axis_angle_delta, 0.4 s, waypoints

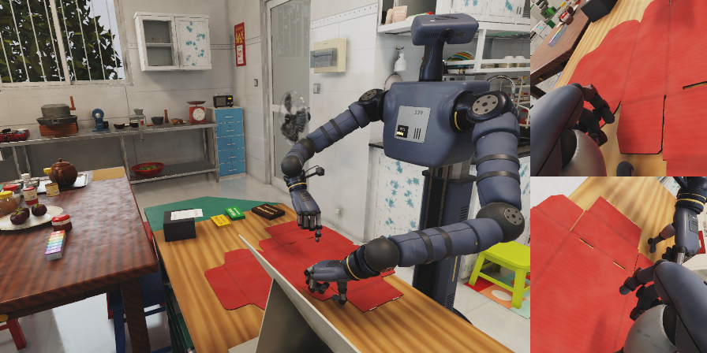R 512 -24 820, 2 -1 -100, 7 100 -1, 53, tips 15 0 125, 15 93 125, 6 44 74, -10 40 66, -22 39 60. L 611 184 753, 10 -18 -98, -47 86 -20, 30, tips 16 -16 107, 16 -78 108, 6 -44 74, -10 -40 66, -22 -39 60. Base. Camera 1054 769 1299, -42 -86 -29, -89 45 -3

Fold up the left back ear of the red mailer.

right position: -0.4 -0.4 -6.5; rotation: -0.26 0.82 0.51 1.4; gripper: 5.3; index: 0.0 0.0 0.0; middle: 0.0 0.0 0.0; ring: 0.0 0.0 0.0; little: 0.0 0.0 0.0
left gripper: 2.9; thumb: 0.0 0.0 0.0; index: 0.0 0.1 0.0; middle: 0.0 0.0 0.0; ring: -0.1 0.0 -0.1; little: 0.1 0.0 0.0
base: 0.0 0.0 0.0
